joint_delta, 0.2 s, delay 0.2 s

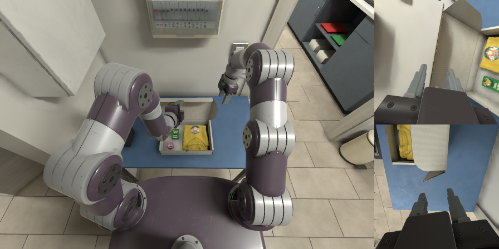R joints 1 53 -6 82 5 51 -107, 561 -186 288, 0 6 -100, 97 23 2, 43. L joints -21 13 47 114 0 -58 -80, 483 30 312, 84 -32 -45, -47 0 -88, 41. Torso joints 831. Base. Head 0 58. Camera 12 -1 912, 53 0 -85, 0 -100 0

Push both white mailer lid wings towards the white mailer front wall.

R507508503496521492479500 L542447398540497774504502
